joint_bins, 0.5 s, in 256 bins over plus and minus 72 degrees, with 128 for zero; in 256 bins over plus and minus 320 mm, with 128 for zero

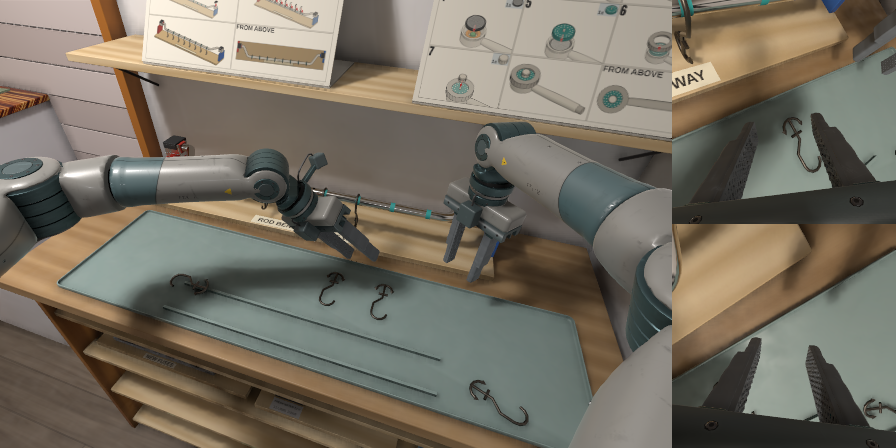R joints 109 32 -116 63 -69 83 67, 753 -320 98, 0 0 -100, -65 -76 0, 50. L joints 91 17 -89 85 -93 50 -128, 729 -118 95, 29 -59 -75, -37 -79 49, 60. Torso joints 613. Base. Camera 196 -205 599, 75 20 -63, 28 -96 3

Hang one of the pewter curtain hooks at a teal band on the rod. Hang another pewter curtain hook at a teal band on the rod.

128 128 128 128 128 128 128 100 136 110 113 136 104 139 125 120 128 128 128 128
